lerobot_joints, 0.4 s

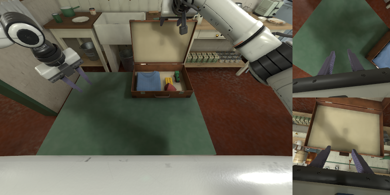R joints 85 20 -64 74 -144 75 49, 750 -123 368, 82 0 -57, 1 100 0, 76. L joints 120 61 -121 112 94 -74 97, 463 303 201, 18 0 -98, 75 -65 13, 45. Torso joints 402. Base. Head 0 55. Camera 142 0 560, 57 0 -82, 0 -100 0
{"right_j1.pos": 84.7, "right_j2.pos": 19.5, "right_j3.pos": -63.7, "right_j4.pos": 74.3, "right_j5.pos": -143.9, "right_j6.pos": 75.0, "right_j7.pos": 48.8, "right_grip.pos": 60, "left_j1.pos": 119.9, "left_j2.pos": 61.1, "left_j3.pos": -121.1, "left_j4.pos": 112.0, "left_j5.pos": 93.9, "left_j6.pos": -73.9, "left_j7.pos": 97.3, "left_grip.pos": 35, "t1.pos": 401.8, "forward.pos": 0.0, "left.pos": 0.0, "turn_left.pos": 0.0, "pan.pos": 0.0, "tilt.pos": 55.0}

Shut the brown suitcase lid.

{"right_j1.pos": 88.6, "right_j2.pos": 13.8, "right_j3.pos": -63.8, "right_j4.pos": 65.0, "right_j5.pos": -145.3, "right_j6.pos": 71.5, "right_j7.pos": 47.0, "right_grip.pos": 59, "left_j1.pos": 119.9, "left_j2.pos": 61.1, "left_j3.pos": -121.0, "left_j4.pos": 112.0, "left_j5.pos": 94.0, "left_j6.pos": -73.9, "left_j7.pos": 97.2, "left_grip.pos": 35, "t1.pos": 401.7, "forward.pos": 0.0, "left.pos": 0.0, "turn_left.pos": 0.0, "pan.pos": 0.0, "tilt.pos": 55.0}
